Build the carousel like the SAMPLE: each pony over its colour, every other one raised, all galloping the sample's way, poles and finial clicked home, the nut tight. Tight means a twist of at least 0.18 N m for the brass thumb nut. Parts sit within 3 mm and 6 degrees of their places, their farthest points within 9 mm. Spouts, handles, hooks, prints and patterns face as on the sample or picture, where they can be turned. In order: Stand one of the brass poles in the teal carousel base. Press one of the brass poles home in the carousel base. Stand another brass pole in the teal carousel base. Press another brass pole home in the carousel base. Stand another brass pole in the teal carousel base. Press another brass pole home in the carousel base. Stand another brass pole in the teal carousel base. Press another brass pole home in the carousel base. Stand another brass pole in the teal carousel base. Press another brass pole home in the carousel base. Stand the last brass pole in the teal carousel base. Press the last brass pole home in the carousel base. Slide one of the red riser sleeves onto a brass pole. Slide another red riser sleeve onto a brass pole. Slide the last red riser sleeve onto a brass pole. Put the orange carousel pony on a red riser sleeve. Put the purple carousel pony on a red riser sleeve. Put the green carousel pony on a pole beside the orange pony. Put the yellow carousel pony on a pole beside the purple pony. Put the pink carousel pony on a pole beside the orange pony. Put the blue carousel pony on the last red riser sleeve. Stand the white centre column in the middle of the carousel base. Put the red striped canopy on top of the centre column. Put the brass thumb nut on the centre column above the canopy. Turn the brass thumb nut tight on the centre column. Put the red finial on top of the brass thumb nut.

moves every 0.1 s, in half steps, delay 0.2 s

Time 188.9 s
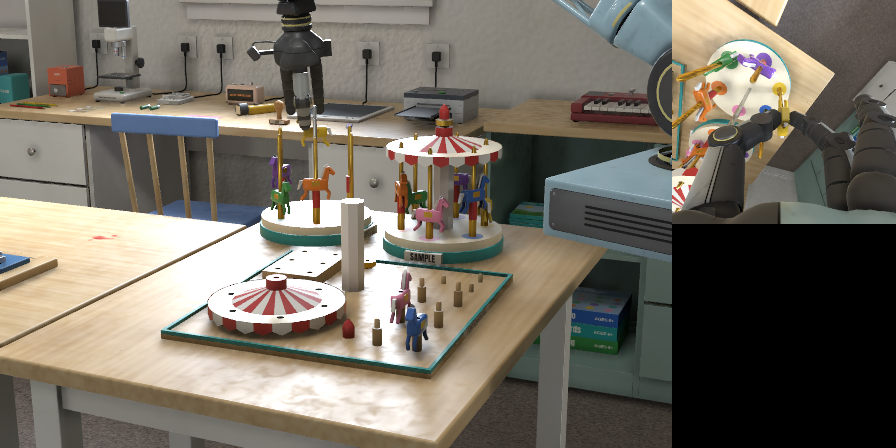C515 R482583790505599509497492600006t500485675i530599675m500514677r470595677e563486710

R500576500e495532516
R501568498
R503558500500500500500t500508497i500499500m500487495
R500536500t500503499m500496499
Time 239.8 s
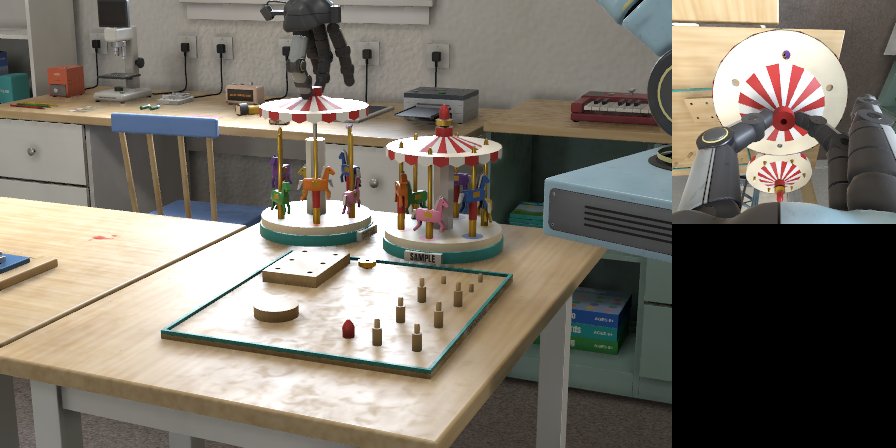C515 R488562771502600505545494589025t500474675i530601674m500522678r470596676e570462694

R500498500
R500500500
R500510500
R500522500
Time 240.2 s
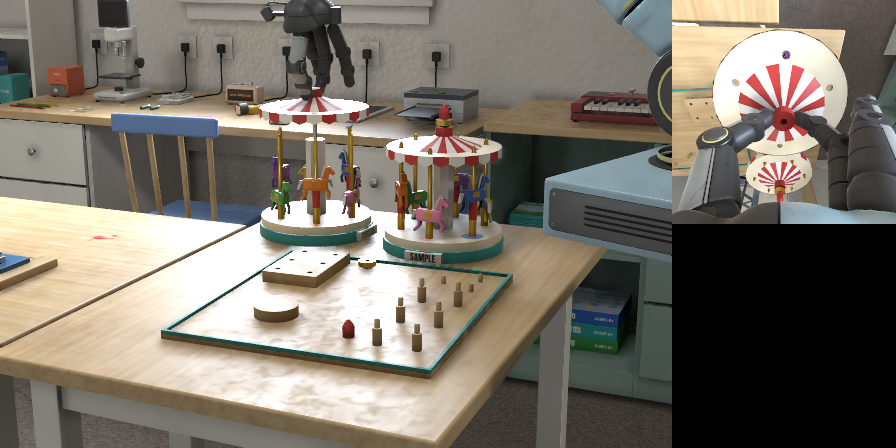C515 R488563771502600505545494589025t500474675i530601674m500522678r470596676e570462694

R500532500
R500532500
R501530498
R501530498
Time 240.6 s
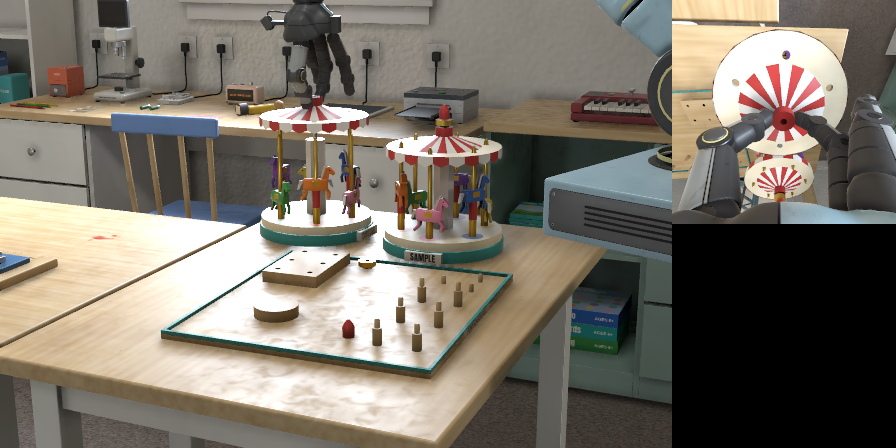C515 R488568771502600505545494589025t500474675i530601674m500522678r470596676e569463695

R500526500
R500520500
R500516500
R500516500t500515495i500505497m500477491r500499500
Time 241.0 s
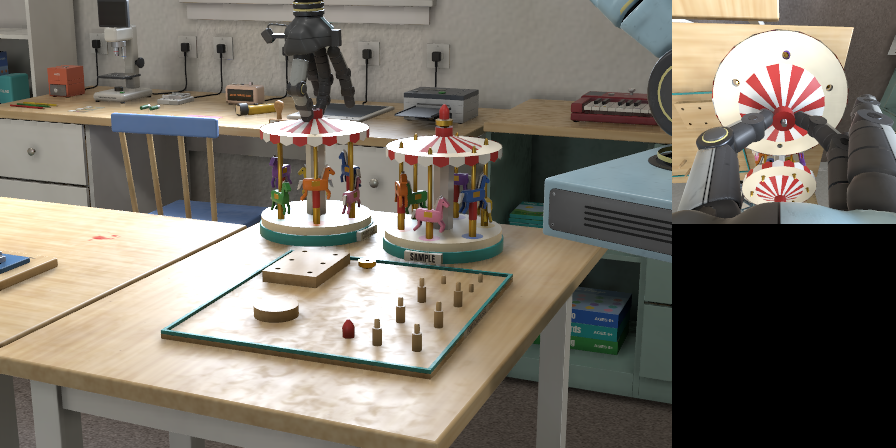C515 R488573771502600505545494589025t500474675i530601674m500522678r470596676e568465696

R500516500t500505499i500502499m500492498
R500512500t500499500i500501500m500500501r500501500
R501506498i500499500m500501500r500501500
Rt500499500
